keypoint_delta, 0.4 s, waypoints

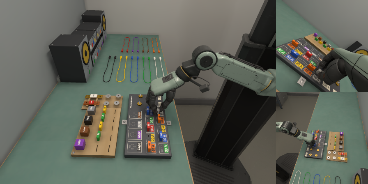R 94 476 476, -6 100 0, -100 -6 -3, 2, tips 19 46 148, 31 67 150, 7 67 150, -14 51 68. Base. Camera 525, 1 63 77, 100 -2 0

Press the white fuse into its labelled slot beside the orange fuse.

R500515500496499500505500501t503529487i497486494m499485493r500500500 B500500500
